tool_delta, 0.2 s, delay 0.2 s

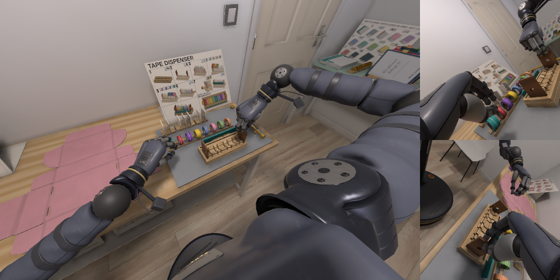R 141 401 413, -8 99 11, -84 -2 -54, 1, tips 15 39 124, 23 56 125, 6 54 125, -10 42 56, -22 42 51. L -132 395 299, 26 70 66, -24 71 -66, 5, tips 15 -36 125, 21 -57 125, 4 -57 126, -13 -58 122, -28 -59 109. Base. Head -34 49. Camera 514, 0 75 66, 100 0 0

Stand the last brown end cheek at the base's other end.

R495495505493508502499t502517493i499492497m499492496r500499500l500500500 L500500500500500500499t500500500i500500500m500501499r500499500l500500500 E500500
